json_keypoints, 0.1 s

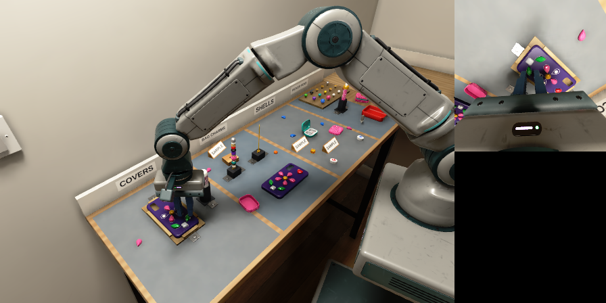R 574 306 47, 0 0 -100, 86 51 0, 15. Base. Camera 205 657 611, 44 -66 -61, -85 -53 -4
{"arm": {"points": [574.2, 305.5, 167.0, 559.2, 296.5, 47.0, 589.5, 314.7, 47.1]}, "base": [0.0, 0.0, 0.000]}

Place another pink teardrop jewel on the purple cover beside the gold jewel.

{"arm": {"points": [588.2, 330.6, 187.9, 573.2, 321.4, 67.9, 603.4, 339.8, 67.9]}, "base": [-0.1, 0.0, 0.000]}
